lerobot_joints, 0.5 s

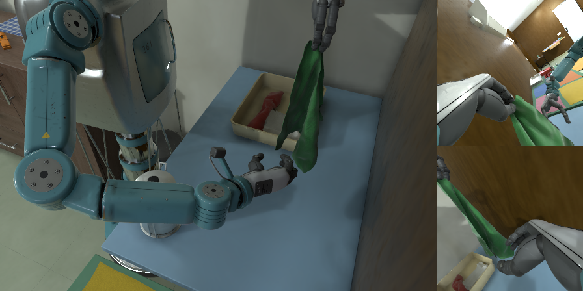R joints 32 60 -43 89 141 -36 -8, 498 -229 1021, -7 94 -34, 100 8 0, 36, tips 15 21 124, 21 72 126, 4 72 125. L joints 87 5 -53 59 105 -63 -35, 547 -105 1248, -3 -51 -86, -16 85 -50, 0, tips 14 -48 120, 20 -55 123, 4 -55 124. Torso joints 377. Base. Camera 519 -775 1582, -19 69 -70, 97 26 0
{"right_j1.pos": 32.2, "right_j2.pos": 59.8, "right_j3.pos": -42.7, "right_j4.pos": 89.1, "right_j5.pos": 140.8, "right_j6.pos": -35.7, "right_j7.pos": -8.4, "right_grip.pos": 37, "right_thumb_x.pos": 15.4, "right_thumb_y.pos": 21.2, "right_thumb_z.pos": 124.2, "right_index_x.pos": 21.1, "right_index_y.pos": 71.9, "right_index_z.pos": 125.7, "right_middle_x.pos": 3.7, "right_middle_y.pos": 72.4, "right_middle_z.pos": 125.3, "left_j1.pos": 86.6, "left_j2.pos": 5.3, "left_j3.pos": -52.5, "left_j4.pos": 58.8, "left_j5.pos": 104.9, "left_j6.pos": -62.8, "left_j7.pos": -35.3, "left_grip.pos": 0, "left_thumb_x.pos": 13.9, "left_thumb_y.pos": -47.6, "left_thumb_z.pos": 120.4, "left_index_x.pos": 20.0, "left_index_y.pos": -54.6, "left_index_z.pos": 123.4, "left_middle_x.pos": 4.1, "left_middle_y.pos": -54.9, "left_middle_z.pos": 123.5, "t1.pos": 376.9, "forward.pos": 0.0, "left.pos": 0.0, "turn_left.pos": 0.0}

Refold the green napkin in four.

{"right_j1.pos": 35.3, "right_j2.pos": 57.0, "right_j3.pos": -48.0, "right_j4.pos": 93.5, "right_j5.pos": 134.3, "right_j6.pos": -26.8, "right_j7.pos": -1.5, "right_grip.pos": 36, "right_thumb_x.pos": 15.4, "right_thumb_y.pos": 22.2, "right_thumb_z.pos": 124.2, "right_index_x.pos": 21.1, "right_index_y.pos": 70.8, "right_index_z.pos": 125.7, "right_middle_x.pos": 3.7, "right_middle_y.pos": 71.9, "right_middle_z.pos": 125.3, "left_j1.pos": 86.6, "left_j2.pos": 5.3, "left_j3.pos": -52.5, "left_j4.pos": 58.7, "left_j5.pos": 104.9, "left_j6.pos": -62.9, "left_j7.pos": -35.4, "left_grip.pos": 0, "left_thumb_x.pos": 18.6, "left_thumb_y.pos": -63.5, "left_thumb_z.pos": 112.4, "left_index_x.pos": 19.6, "left_index_y.pos": -41.5, "left_index_z.pos": 117.5, "left_middle_x.pos": 4.2, "left_middle_y.pos": -49.9, "left_middle_z.pos": 120.8, "t1.pos": 376.9, "forward.pos": 0.1, "left.pos": 0.0, "turn_left.pos": 0.0}
